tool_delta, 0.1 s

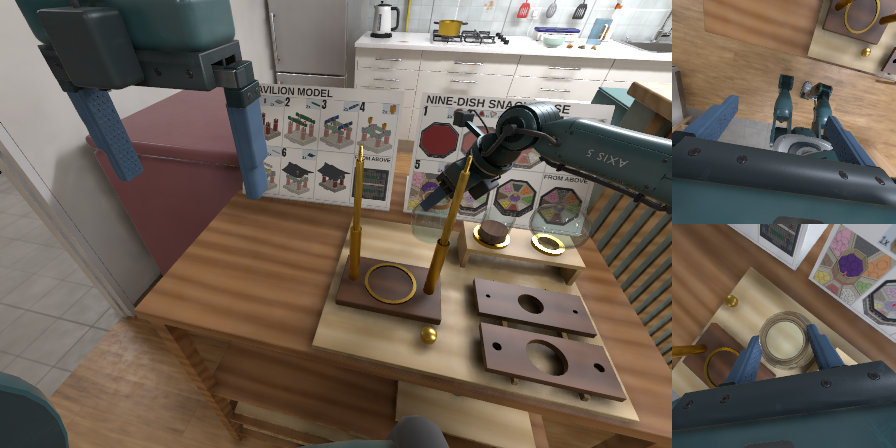R 204 346 494, -30 87 40, 80 0 60, 57. L -123 127 219, 0 100 0, 97 0 -23, 110. Base. Camera 493, 0 64 77, 100 0 0

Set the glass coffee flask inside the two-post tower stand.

R526488458486496524494 L500500500 B500500500
